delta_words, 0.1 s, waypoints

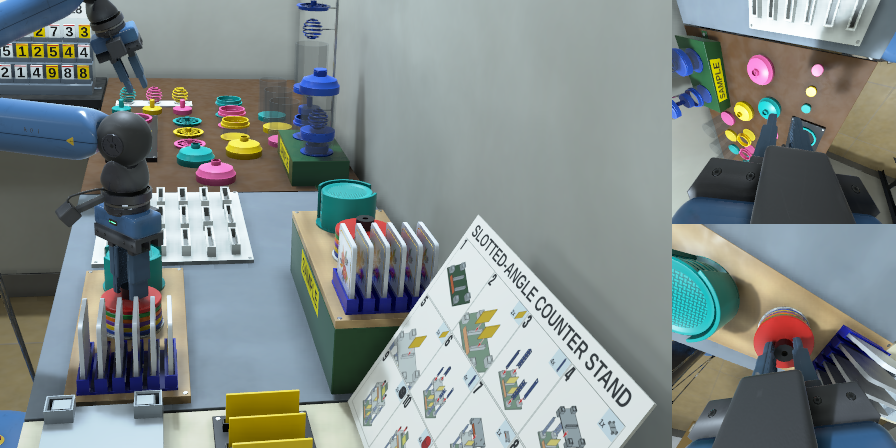R -271 563 1146, 0 100 0, 77 0 -64, 26. L -404 419 1828, 33 92 20, -92 36 -12, 22. Base. Camera 630, 2 37 93, 100 -5 0

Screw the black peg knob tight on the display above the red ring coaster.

R right 0 cw 55 close 26 L right 0 tipaway 0 B500499500
